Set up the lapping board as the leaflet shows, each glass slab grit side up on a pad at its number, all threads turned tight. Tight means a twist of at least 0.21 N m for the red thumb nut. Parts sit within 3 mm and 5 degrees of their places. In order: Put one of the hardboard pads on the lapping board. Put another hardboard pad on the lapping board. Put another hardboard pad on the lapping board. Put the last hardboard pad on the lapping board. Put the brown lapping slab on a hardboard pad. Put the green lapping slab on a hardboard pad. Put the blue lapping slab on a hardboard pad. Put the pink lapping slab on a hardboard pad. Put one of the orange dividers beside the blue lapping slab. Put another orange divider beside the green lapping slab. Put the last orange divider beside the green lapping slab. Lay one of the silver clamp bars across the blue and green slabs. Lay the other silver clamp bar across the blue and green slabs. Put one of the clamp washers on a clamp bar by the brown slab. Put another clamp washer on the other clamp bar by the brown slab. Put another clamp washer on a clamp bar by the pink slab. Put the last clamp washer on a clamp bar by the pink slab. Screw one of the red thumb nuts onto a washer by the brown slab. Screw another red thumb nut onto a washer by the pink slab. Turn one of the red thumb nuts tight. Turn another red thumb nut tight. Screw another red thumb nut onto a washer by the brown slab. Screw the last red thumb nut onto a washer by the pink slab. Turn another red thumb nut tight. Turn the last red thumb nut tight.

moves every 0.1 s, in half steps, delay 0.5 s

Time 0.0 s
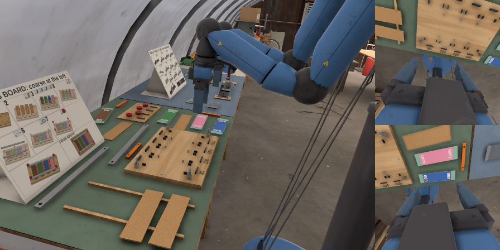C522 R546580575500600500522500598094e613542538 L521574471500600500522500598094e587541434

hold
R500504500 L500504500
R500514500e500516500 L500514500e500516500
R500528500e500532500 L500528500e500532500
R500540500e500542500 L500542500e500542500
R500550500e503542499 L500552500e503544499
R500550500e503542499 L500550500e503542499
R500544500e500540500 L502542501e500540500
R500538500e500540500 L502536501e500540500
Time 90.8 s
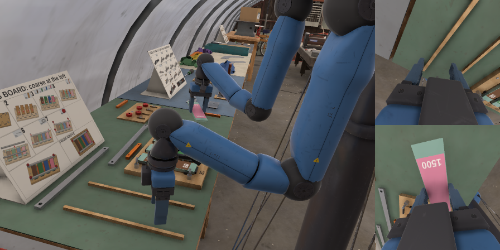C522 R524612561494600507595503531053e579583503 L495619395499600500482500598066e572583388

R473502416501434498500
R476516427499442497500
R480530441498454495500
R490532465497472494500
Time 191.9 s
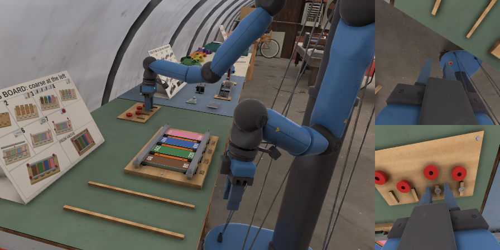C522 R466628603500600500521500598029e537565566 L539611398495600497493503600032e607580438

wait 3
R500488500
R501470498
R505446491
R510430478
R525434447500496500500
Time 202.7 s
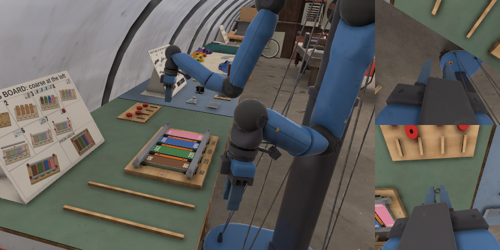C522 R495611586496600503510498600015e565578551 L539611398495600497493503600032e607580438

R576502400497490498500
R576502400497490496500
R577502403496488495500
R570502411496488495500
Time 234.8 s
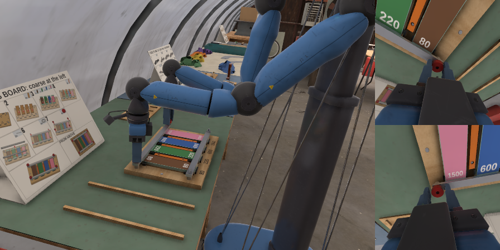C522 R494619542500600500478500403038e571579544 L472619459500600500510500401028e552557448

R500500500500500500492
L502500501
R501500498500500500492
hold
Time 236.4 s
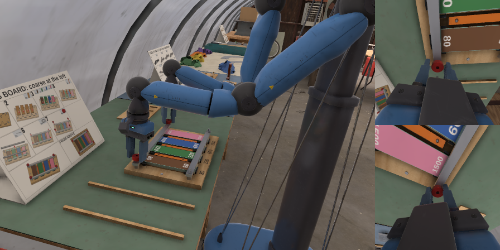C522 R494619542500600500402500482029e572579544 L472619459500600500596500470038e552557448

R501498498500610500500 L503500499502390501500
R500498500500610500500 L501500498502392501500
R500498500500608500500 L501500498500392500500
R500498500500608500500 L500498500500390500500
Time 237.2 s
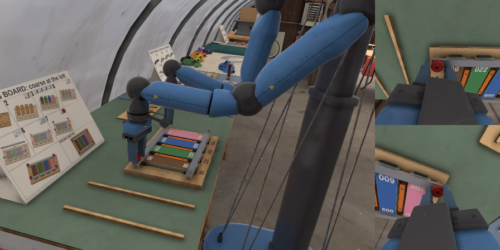C522 R494619542500600500491500600029e572579544 L473619459500600500521500598038e552557448

R500498500500608500500 L501498498502390501500
R500498500500610500500 L503500499500390500500
R500498500500610500500 L500500500500392500500
R500498500500608500500 L500500500500392500500
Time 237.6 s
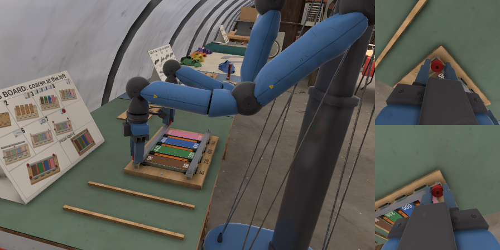C522 R494619542500600500568500574029e572579543 L472619459500600499442501582038e551557448

R500498500500608500500 L500500500500390500500
R500498500500610500500 L500500500500392500500
R500498500500610500500 L500498500500392500500
R501498498500610500500 L502498501500390500500
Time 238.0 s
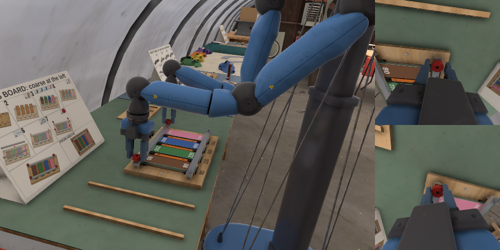C522 R494619542500600500600500500029e571579543 L472619459500600500401500513038e552557448

R501496498500602500510 L502500501500398500492
R500496500500562500509 L500502500500438500500
R500496500500522500500 L501502498499478502500
hold
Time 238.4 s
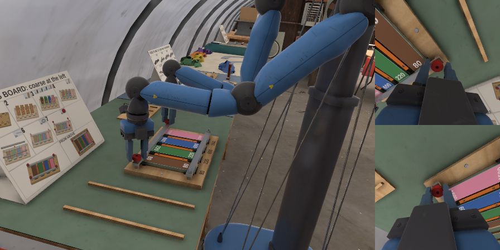C522 R494619542500600500568500426029e571579543 L472619459500600500424500435038e551557448

R503500499 L502500501500500500492
hold
hold
hold
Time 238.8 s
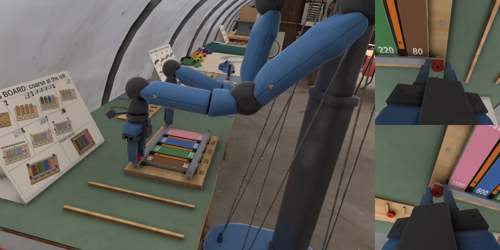C522 R494619542500600500525500403039e571579544 L472619459500600500463500407030e552557448

L500498500500500500492
hold
hold
hold
hold
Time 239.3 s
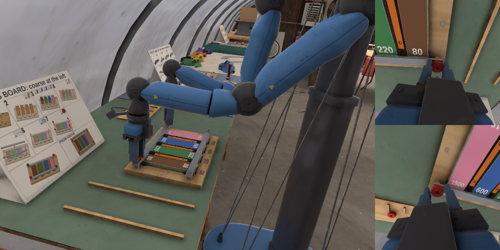C522 R494619542500600500525500403038e571579543 L473619459500600500463500407028e552557448

hold
L500496500
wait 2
R500498500500454500500 L500496500500546500500
R500498500500408500500 L499496502500592500500
R502498501500392500500 L499496502500608500500
R502500501500392500500 L500496500500608500500
R502500501500392500500 L500496500500610500500
R500500500500390500500 L500496500500610500500
R500498500500390500500 L500496500500608500500
R500498500500392500500 L500496500500608500500
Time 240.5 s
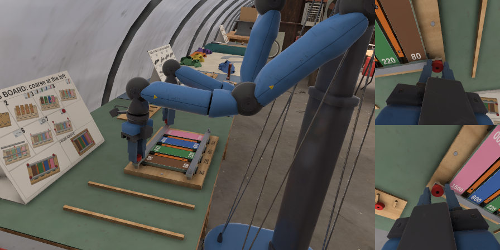C522 R494619542500600500564500423038e571579543 L472619459500600500427500432028e552557448

R500500500498392499500 L500496500500610500500
R503500499498390499500 L500496500500610500500
R502500501500390500500 L500496500500610500500
R500500500500392500500 L500496500500608500500
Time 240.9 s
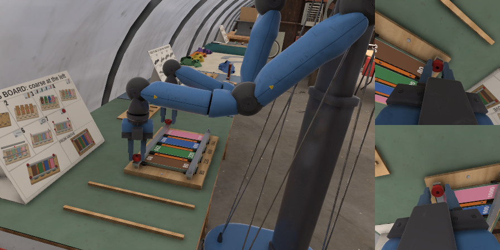C522 R494619542500600500600500496038e571579543 L472619459500600500400500508027e552557448

R500500500500392500500 L500496500500608500500
R500498500500392500500 L500496500500610500500
R502498501500390500500 L500496500500610500500
R502498501500390500500 L500496500500608500500
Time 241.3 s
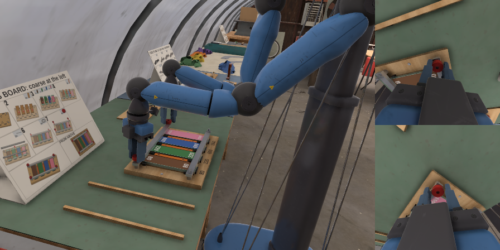C522 R494619542500600500571500571038e572579544 L473619459500600500438500579027e552558448

R502500501500392500500 L500496500500608500500
R500500500500392500500 L500496500500610500500
R500500500500392500500 L499496502500610500500
R500498500500390500500 L499496502500610500500
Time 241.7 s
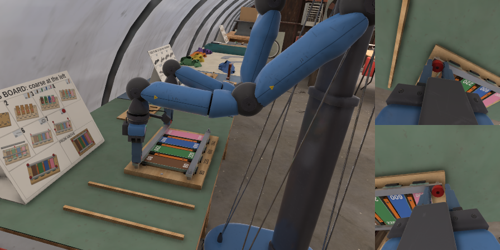C522 R494619542500600500496500600038e571579544 L473619459500600500517500599027e552558448

R500498500500390500500 L499496502499608502500
R500500500500392500500 L500496500499608502500
R502500501500392500500 L500496500500610500500
R502500501500390500500 L500496500500610500500
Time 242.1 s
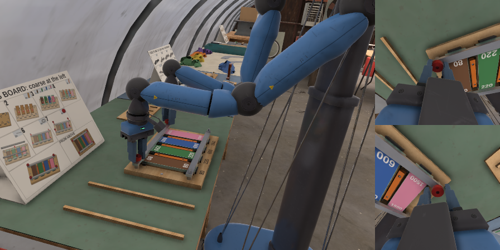C522 R494619542500600500424500565038e571579544 L473619459500600500584500554027e552557448

R502498501500390500500 L500496500500610500500
R501498498499390502500 L500496500500610500500
R501500498499392502500 L502494501500608500500
R502500501500400500492 L502494501500602500511
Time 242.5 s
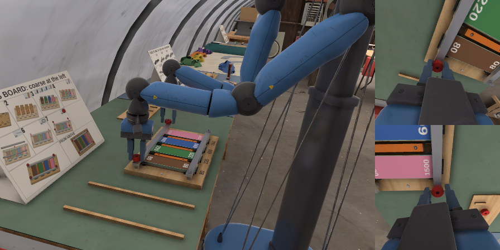C522 R494619542500600500401500487038e571579543 L472619459500600500597500475027e552557448

R502500501500438500500 L502494501500564500500
R502500501500478500500
hold
L502500501500500500500
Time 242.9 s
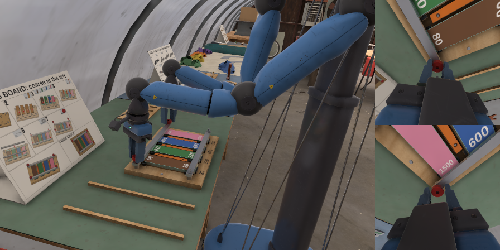C522 R494619542500600500443500418038e572579544 L472619459500600500547500412027e552557448

R500500500500500500492 L500502500
hold
hold
hold
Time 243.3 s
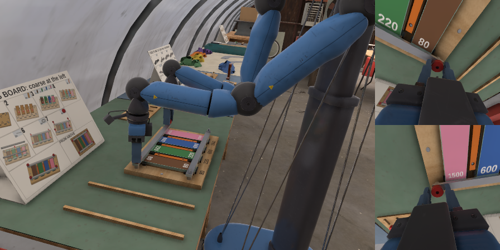C522 R494619542500600500478500403030e572579544 L472619459500600500510500401038e552557448

R500500500500500500492
hold
L501502498
hold
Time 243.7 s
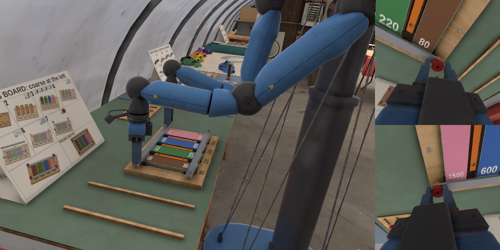C522 R494619542500600500478500403028e572579544 L472619459500600500510500401038e552557448

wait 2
R500500500500546500500 L500500500500454500500
R500500500500592500500 L500500500500408500500
R500500500500608500500 L500498500500392500500
R500500500500610500500 L500498500500392500500
R500500500500610500500 L500500500500392500500
R500500500500608500500 L502500501500390500500
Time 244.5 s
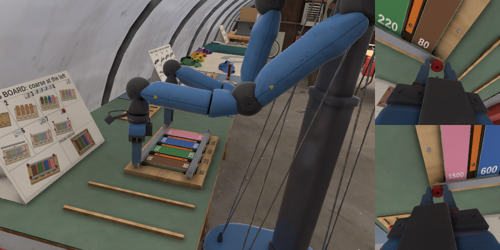C522 R494619542500600500473500404028e572579543 L472619459500600500515500401038e552557448

R500500500500608500500 L502498501500390500500
R500500500500610500500 L500498500500392500500
R502500501500610500500 L500500500500392500500
R502500501500608500500 L500500500500390500500
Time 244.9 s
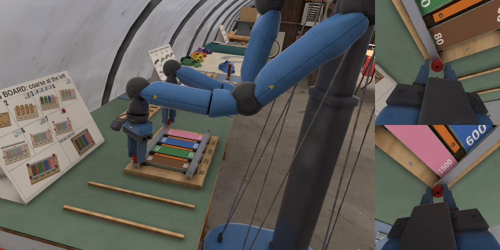C522 R494619542500600500412500453028e572579543 L472619459500600500582500442038e552557448

R502500501500608500500 L502500501500390500500
R502500501500610500500 L502498501500392500500
R502500501500610500500 L502498501500392500500
R502500501500608500500 L500498500500390500500
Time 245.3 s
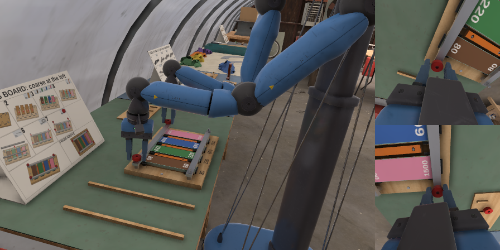C522 R494619542500600500406500534028e572579543 L472619459500600500598500521038e552557448

R503500499500608500500 L500498500500390500500
R503500499500610500500 L500500500500392500500
R503500499498610499500 L500500500500392500500
R503500499498608499500 L501498498500392500500
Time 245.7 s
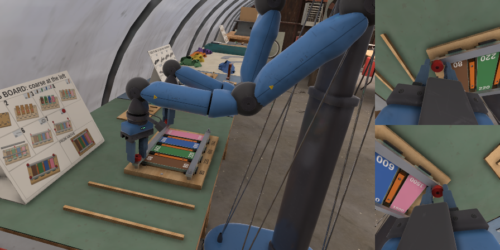C522 R494619542500600500461500592028e572579543 L473619459500600500550500587038e552557448

R503500499500608500500 L501498498500390500500
R503498499500610500500 L502500501500390500500
R501498498500610500500 L502500501499392502500
R501498498500608500500 L500500500499392502500
